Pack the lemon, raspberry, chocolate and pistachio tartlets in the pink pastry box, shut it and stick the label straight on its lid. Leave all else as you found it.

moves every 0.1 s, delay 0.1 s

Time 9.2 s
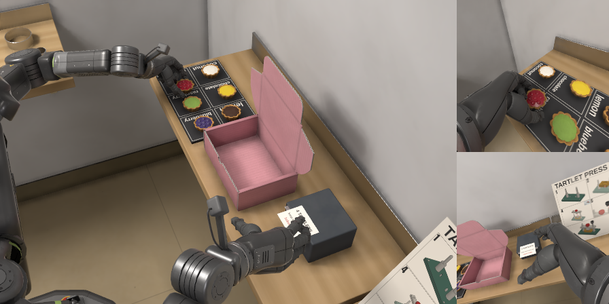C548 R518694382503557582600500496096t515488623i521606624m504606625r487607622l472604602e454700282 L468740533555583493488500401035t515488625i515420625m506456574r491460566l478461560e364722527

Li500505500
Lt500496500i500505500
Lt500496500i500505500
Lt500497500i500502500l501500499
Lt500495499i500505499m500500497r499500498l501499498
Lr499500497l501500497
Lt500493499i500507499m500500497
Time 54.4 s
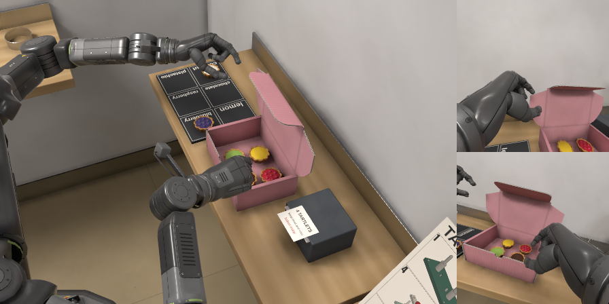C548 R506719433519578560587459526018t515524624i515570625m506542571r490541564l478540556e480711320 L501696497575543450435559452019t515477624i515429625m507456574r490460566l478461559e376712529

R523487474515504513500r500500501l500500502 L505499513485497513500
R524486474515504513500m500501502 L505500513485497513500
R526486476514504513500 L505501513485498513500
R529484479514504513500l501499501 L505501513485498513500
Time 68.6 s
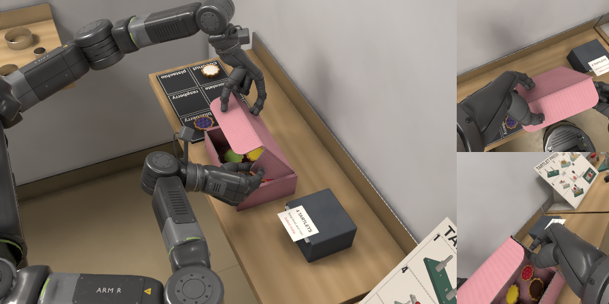C548 R516715432563538567573500432000t515539623i517553624m507545563r490543556l478542551e486695343 L507703469479585451415460467066t515492624i523412625m506411625r490460565l478461559e424682500

Rt500499500i500501500 L498500499r500499498l500500498
R499501500t500499500 L497501499i500501500r500499498l500500498
R499501500t500499500i499502500 Lr500499497l500500498
Rt500498500i500502500 L498501499t500498500m500503500l500499498
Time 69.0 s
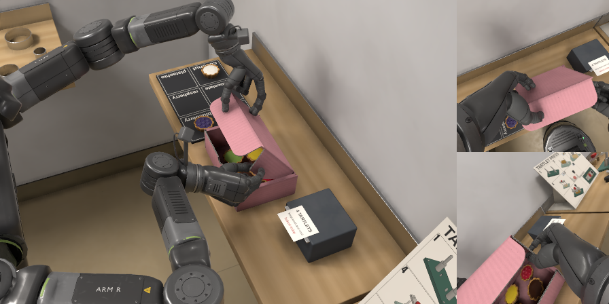C548 R516716432563539568573500432000t516537624i517554624m507545563r490543556l478542551e486694343 L507703469479585451414460467061t515489624i523414625m506412625r490459562l479460556e424682500

Rt500494499i499507500m500500502r500499501l500499501 L498502499t500497500i500502500m500505500
Rt500491500i499512501m500501504r500497503 L497502499t500498500i500501500
R498499499i499510501m500500505r500498506l500498505e500496500 L497502499t500499500m500504500r500500501l501501501
R493499496t499495501m500499507r500499504l501499504e499490501 L497502498r500500502
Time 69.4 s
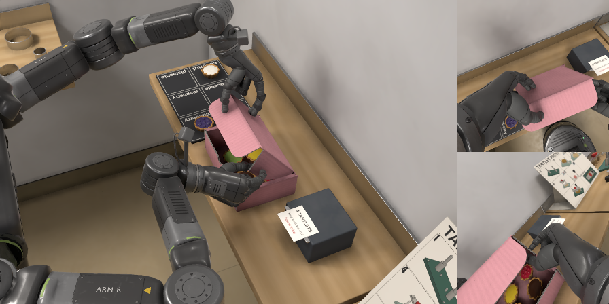C548 R516716432562539568574500432006t515532623i516561624m507545565r490541557l478541552e486694343 L506704469479585451414460467060t515489624i523416625m507413625r490459560l478459554e424682501

R486499492r500500503l501498504e499484498 Lt500497500l500501502
R480499485m500500502r500500502l501499503e498480495 L497502498501500498500t500493500i500502500m499505500
R477500479t500499500m500500502r500500502e497475492 L497502498502500496500
R479499471499499501500r500500502e495472482 L496503498502500494500t500493500i500503500m499506500
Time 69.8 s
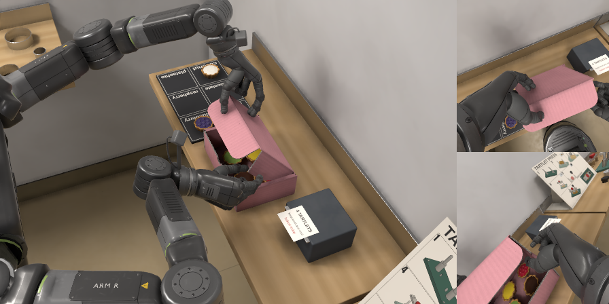C548 R511716429562539568574500432014t515527624i515567625m507544571r490540562l479539557e486688342 L506704468480585452414461467059t515489624i523416625m507414625r490459562l478461556e423683502

R481497469498498503500r500500502l500500502e493469475 L496503498502500494500i500503500
R478494489497495507500m499500502r500500502e492464489 L496503498503499493500t500494499l501500499
R472490513496492512500r500500502e492466509 L496503498503500493500
R472490525496492516500m500500501e496478514 L496503499502500493500t501494499i500502500m500507499
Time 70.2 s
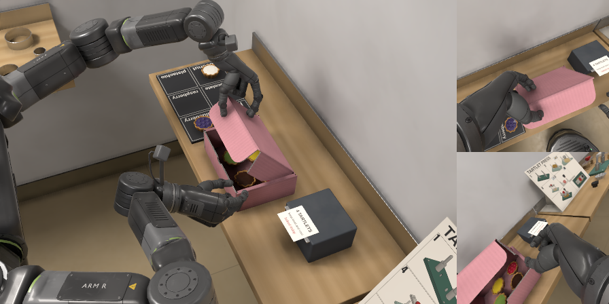C548 R503716419558543569576502435014t515526624i515567625m506544573r490540565l479538559e483676335 L505705468488589455411470465053t515486624i523419625m506415625r490459562l478461556e420685506

R478492522497494518500l500501500 L496504500502500493500t501495500i500502500m500507499
R486495513499496519500 L496505499503499492500
R493496505501497518500 L496504498503500492500t499494500i500502500m499506500
R499500498504499518500e501511482 L495506497503500493500t499493500i500502500
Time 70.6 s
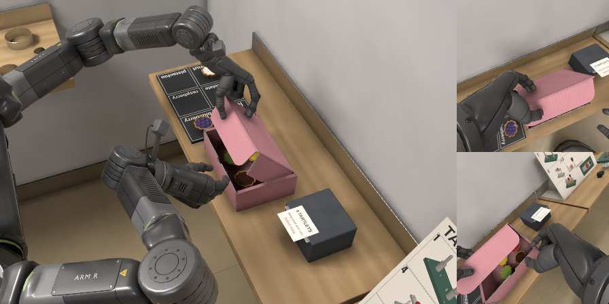C548 R493713428540557571579518441014t515526624i516567625m506544574r490540566l478539559e482670339 L504706468497591458408481465048t516484624i523421625m507419625r490459562l479461556e416687510

R504502493505500518500 L495506497503500493500i500502500
R509503488506501518500 L496507498503500493500t499494499
R513503485507502518500 L496507498503500493500m500504499
R515505483508503517500 L495508498503500493500
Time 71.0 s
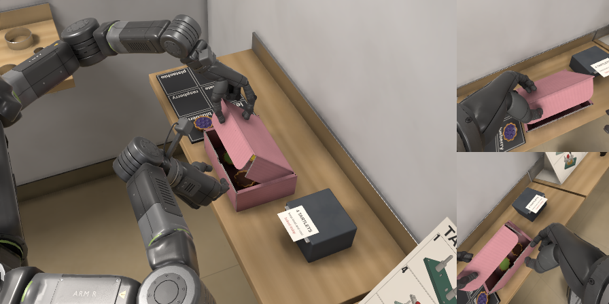C548 R494714426525561575572541443014t515526624i516567625m507544574r490540566l478539559e482674330 L503708467507592462407492464044t516482624i523423625m506421625r490459562l479461556e412690514

R517506481509503517500 L496507498503500492500
R519507479509503516500 L496507498503500492500
R521507477510503516500 L496507498503499493500
R522508475510503515500 L497507499503500493500
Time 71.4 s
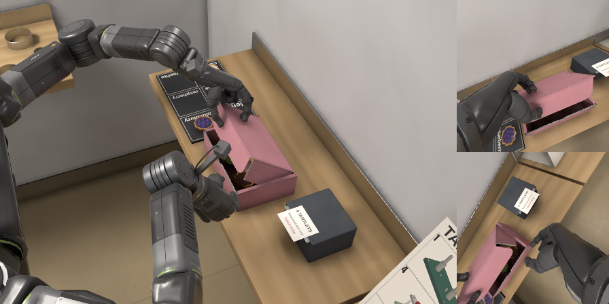C548 R500717419514556582557563447014t515526624i516567625m507544574r490540566l478539559e479681317 L502710467517593466407504464043t516481624i523424625m506422625r490459562l479461556e409693517

R523508474511504515500 L498507499503500492500e492505505
R524509474511504515500 L498507499502500492500t499494500i500503500m500504500
R525509473511503515500 L497507499502500492500
R526509472511503514500 L497508500503500493500
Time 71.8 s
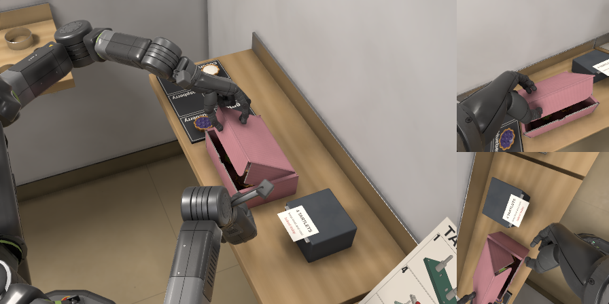C548 R510720409507545589539581455014t515526624i516567625m507544574r490540566l478539559e474688304 L502712466527592470408515464042t516480624i523424625m506422625r490459562l479461556e405695519

R526509472512504514500 L498507500503500493500t499495499
R527510471513504514500 L497507500503500493500
R527511471513503514500 L496508499503500492500
R526510472512503513500 L496510499503500492500
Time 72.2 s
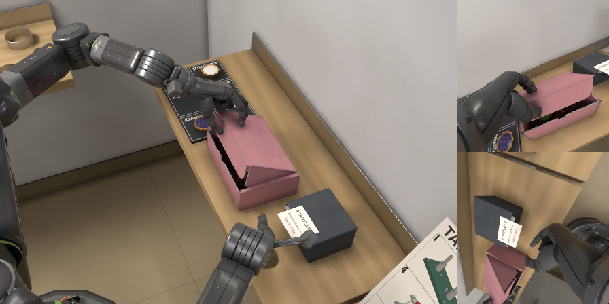C548 R521724398504531595519593469014t515526624i516567625m507544574r490540566l478539559e469694297 L501715466536590474410526465039t516479624i523426625m506423625r490459562l479461556e403698520

R523508474511503511500 L495510499502500493500t499495499i500502499m500506499
R518506480509503508500 L495511499501500495500
R512504486506502506500 L494511498501500497500t500494499
R506501494 L493512498
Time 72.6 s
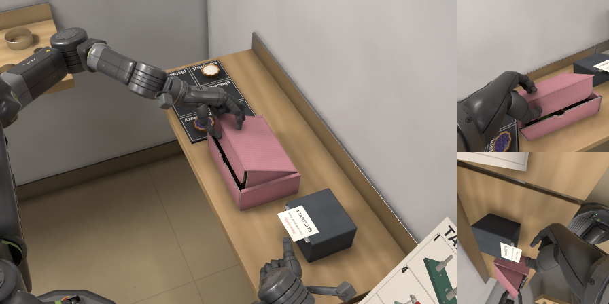C548 R531727387504516599502599484014t515526624i516567625m507544574r490540566l478539559e467698294 L500718466544587477413535466038t516479624i523428625m507423625r490459562l479461556e400702522

L493511498500500500500
R499499501500500500500
L497504499
hold
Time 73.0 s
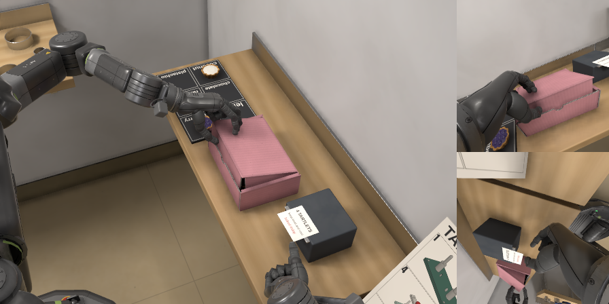C548 R532727386504514599500599486014t515526624i516567625m507544574r490540566l478539559e467699294 L498721465546586477413537466039t515479624i523429624m507421626r490459562l479461556e398705522

hold
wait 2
R498499501
hold
R498499501
